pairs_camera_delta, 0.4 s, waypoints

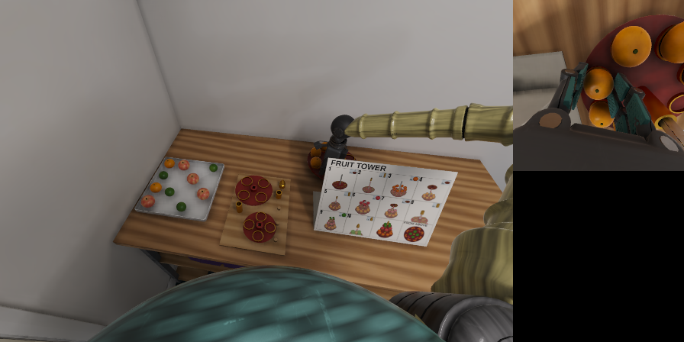R 316 -10 964, 0 65 76, 52 -65 55, 45. Base. Head -13 50. Camera 814, 0 -65 -76

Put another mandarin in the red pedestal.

position x=+0 y=+2 z=+2 rotation rx=+0.1 ry=+0.0 rz=+0.0 grip=+11 | base forward=+0 left=+0 turn_left=+0.0
